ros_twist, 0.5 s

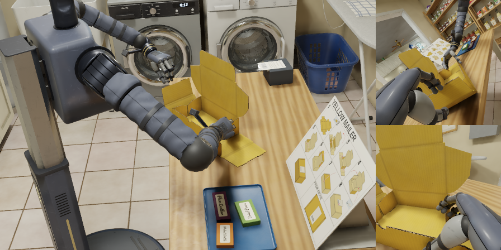R 493 -104 64, 12 71 -69, 97 6 23, 80, tips 15 -6 125, 21 88 125, 6 89 125, -14 88 122, -28 86 109. L 478 240 139, 9 -50 -86, -13 85 -51, 36, tips 15 -22 124, 23 -72 125, 6 -72 126, -10 -40 66, -21 -39 60. Base. Camera -311 -1394 1084, 40 74 -55, 86 -51 -7

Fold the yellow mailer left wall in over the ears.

right_twist: {linear: {x: 0.000, y: 0.000, z: 0.000}, angular: {x: 0.00, y: 0.00, z: 0.00}}
right_gripper: {position: 0.081}
right_thumb: {thumb_x: 0.000, thumb_y: 0.000, thumb_z: 0.000}
right_index: {index_x: 0.000, index_y: 0.003, index_z: 0.000}
right_middle: {middle_x: 0.000, middle_y: 0.000, middle_z: 0.000}
right_ring: {ring_x: 0.000, ring_y: 0.000, ring_z: 0.000}
right_little: {little_x: 0.000, little_y: 0.000, little_z: 0.000}
left_twist: {linear: {x: 0.000, y: 0.001, z: -0.012}, angular: {x: -0.01, y: 0.01, z: 0.00}}
left_gripper: {position: 0.036}
left_thumb: {thumb_x: 0.000, thumb_y: 0.000, thumb_z: 0.000}
left_index: {index_x: 0.000, index_y: 0.000, index_z: 0.000}
left_middle: {middle_x: 0.000, middle_y: 0.000, middle_z: 0.000}
left_ring: {ring_x: 0.000, ring_y: 0.000, ring_z: 0.000}
left_little: {little_x: 0.000, little_y: 0.000, little_z: 0.000}
cmd_vel: {linear: {x: 0.000, y: 0.000}, angular: {z: 0.000}}
